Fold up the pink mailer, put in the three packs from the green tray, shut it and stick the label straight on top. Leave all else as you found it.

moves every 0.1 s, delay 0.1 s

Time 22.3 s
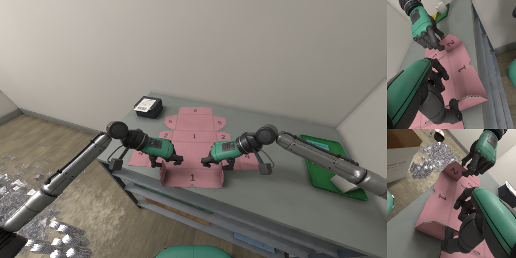C545 R521620322487599502402487512026t515519606i516577608m506544575r490540566l479539559e612572263 L481618322513599501401513495025t515480605i516423607m506456574r490460566l479461560e404591257 E500540

R481508500502500517500 L518513499501500483500t499504501
R485509500502500518500 L513516500501500482500t499506501
R489512500502500518500t500498500 L510514500501500481500t500503501
R491514500502500518500 L509514499501500481500t501502500
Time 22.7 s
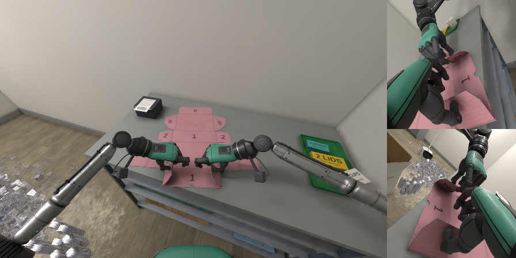C545 R515623322466594504407466511028t516518606i516577608m506544575r490540566l479539559e611577260 L487623322533594502406533495029t514483607i516423607m506456574r490460566l479461560e407594253 E500540

R494517500502500517500 L507517499501500482500
R496517500502500516500 L505517499501500483500
R498512500501501511500 L503512499500500489500t501501500
R499506500 L501505500
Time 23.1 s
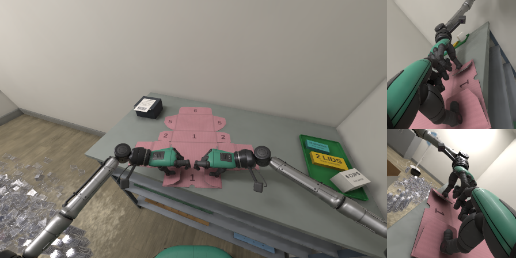C545 R512628322445583506417445510029t516517607i516577608m506544575r490540566l479539559e606586253 L490628322556583503417556496030t515484607i516423607m506456574r490460566l479461560e413600246 E500540

Lt502500500
L501503500500500500500
R499505500500499501500 Lt502499499
hold
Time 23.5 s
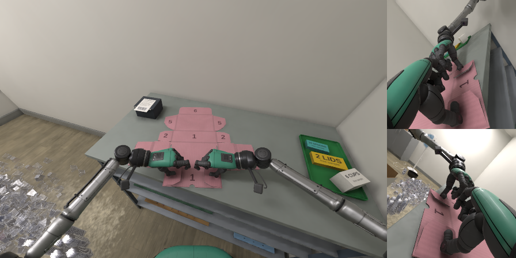C545 R512628322445584507417445511028t516517607i516577608m506544575r490540566l479539559e606586253 L490628322556583503417556496030t515484607i516423607m506456574r490460566l479461560e413600247 E500540

hold
R498503500500500500500t501499500 L501501500499500500500
R499496500499500494500 L501493500499500507500t502500500
R500487500498500486500 L500485500499500514500
